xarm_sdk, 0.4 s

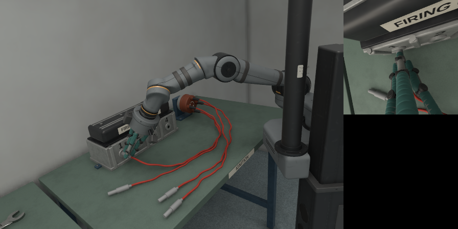R 115 709 62, 14 54 -83, 97 -24 1, 21. Base. Camera -710 444 544, 92 8 -38, 4 -99 -13
arm.set_servo_cartesian([115.0, 709.4, 61.6, 179.6, -34.1, 76.5])
arm.set_gripper_position(138)
base.move(0.0, 0.0, 0.0)

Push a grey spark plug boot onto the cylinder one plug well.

arm.set_servo_cartesian([129.7, 723.1, 64.2, 167.2, -30.5, 82.3])
arm.set_gripper_position(0)
